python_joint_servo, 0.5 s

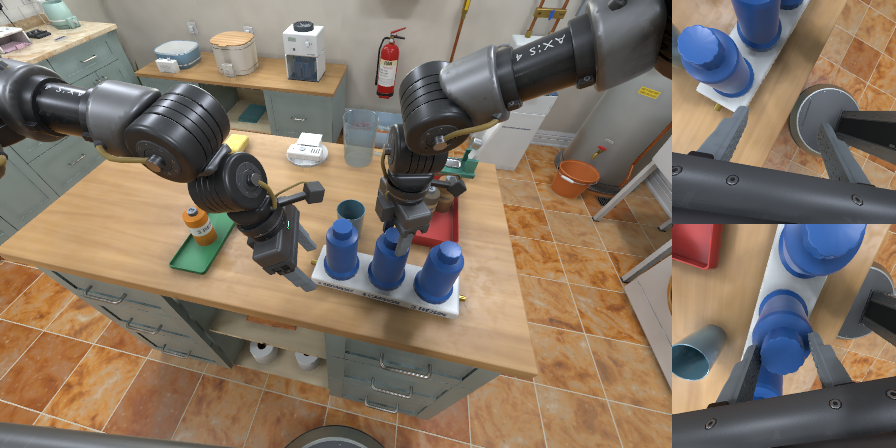R joints 118 5 -128 104 -50 20 -105, 497 -78 180, 0 0 -100, -93 -37 0, 52. L joints 103 31 -100 132 -56 -2 108, 408 80 201, 5 -42 -91, -99 -13 0, 74. Torso joints 843. Base. Head 5 49. Camera 128 7 636, 65 6 -75, 9 -100 0
right.servo_j([2.067, 0.082, -2.231, 1.813, -0.870, 0.347, -1.830])
right.gripper.move(0.052)
left.servo_j([1.794, 0.543, -1.753, 2.303, -0.980, -0.035, 1.894])
left.gripper.move(0.074)
torso.move(0.843)
base.move(0.000, 0.000, 0.000)
head.move(0.086, 0.853)

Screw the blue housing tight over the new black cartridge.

right.servo_j([2.083, 0.069, -2.262, 1.815, -0.832, 0.353, -2.612])
right.gripper.move(0.030)
